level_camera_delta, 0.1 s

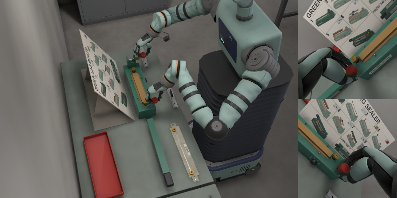R -55 1099 1217, -1 100 -1, -96 -1 -28, 23, tips 13 23 104, 17 58 105, 4 58 105. L -4 1136 953, -1 100 1, 96 1 27, 22, tips 12 -20 105, 18 -55 106, 3 -55 105. Base. Camera 1245, -2 76 64, 100 3 0

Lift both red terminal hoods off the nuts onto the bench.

R533512528501500499485t500509498i500496499m500497499 L528519495500500499485t501492499i499508498m500502499 B500500500
